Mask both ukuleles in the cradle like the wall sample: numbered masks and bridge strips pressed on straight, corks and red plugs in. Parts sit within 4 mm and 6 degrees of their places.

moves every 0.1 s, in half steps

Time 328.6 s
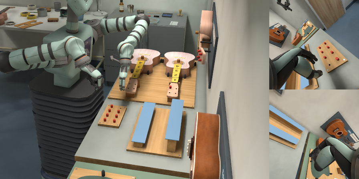C529 R467658538500600500584500446000t517537567i515539604m505537562e375632546 L492699619501600503501497600030t512482604i520439605m506439605e517635706

L419520472
L449550484496500502500
L475572494
L492578501
L498566504
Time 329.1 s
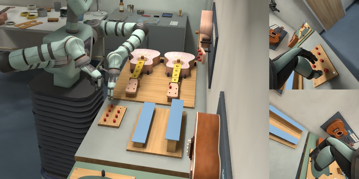C529 R467658538500600500584500446000t517537567i515539604m505537562e375632546 L477714614500600500501500600030t512482604i520439605m506439605e516647696

L500544504
L498522502
hold
L498500502
hold
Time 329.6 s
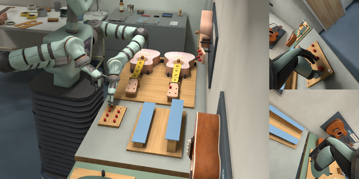C529 R467658538500600500584500446000t517537567i515539604m505537562e375632546 L477721614500600500501500600030t512482604i520439605m506439605e517653696

hold
hold
L500504504t500497500i500503500m500503500
L500512504t500495500i500506500m500505500
L500516502t500495500m500506500
